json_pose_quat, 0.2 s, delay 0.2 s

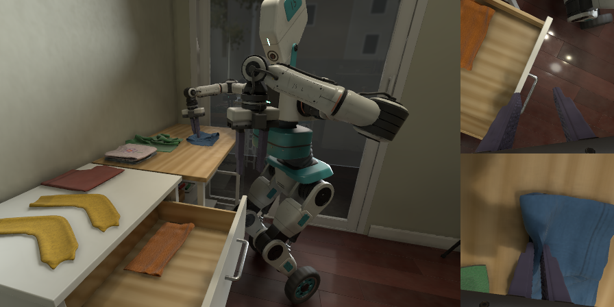R 309 -468 782, -11 9 -99, -78 61 15, 11. L 394 341 911, 0 0 -100, -100 9 0, 50. Base. Camera 690 846 1163, -40 -85 -34, -91 41 3
{"right": {"position": [0.309, -0.468, 0.782], "rotation": [0.030, 0.435, -0.897, -0.066], "gripper": 0.011}, "left": {"position": [0.394, 0.341, 0.911], "rotation": [0.001, 0.675, -0.738, 0.001], "gripper": 0.050}, "base": [0.000, 0.000, 0.000]}

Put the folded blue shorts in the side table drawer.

{"right": {"position": [0.306, -0.468, 0.779], "rotation": [0.030, 0.435, -0.898, -0.066], "gripper": 0.006}, "left": {"position": [0.394, 0.340, 0.911], "rotation": [0.000, 0.674, -0.739, 0.000]}}
